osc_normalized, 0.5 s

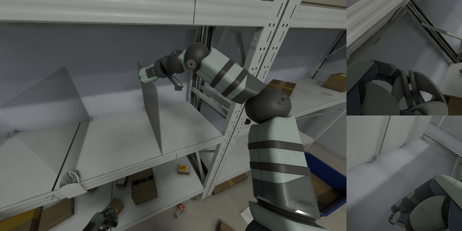R 663 -117 1378, 91 -7 -40, 2 99 -13, 0, tips 13 32 105, 18 43 106, 3 42 106, -10 40 99. L 388 181 848, 25 -36 -90, -76 51 -41, 44, tips 13 -11 104, 21 -68 105, 5 -66 105, -9 -36 47. Base. Head -22 36. Camera 138 -32 1552, 75 -30 -58, -37 -93 0

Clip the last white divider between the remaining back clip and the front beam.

[-0.001, 0.001, -0.008, 0.000, 0.000, 0.000, 1.00, 0.012, -0.051, 0.044, 0.002, 0.023, 0.014, 0.000, 0.000, 0.000, 0.000, 0.000, 0.000, -0.029, -0.055, 0.038, -0.034, -0.002, 0.014, 0.29, 0.000, 0.000, 0.000, 0.000, 0.000, 0.000, 0.000, 0.000, 0.000, 0.000, 0.000, 0.000, 0.000, 0.000, 0.000, 0.000, 0.000]
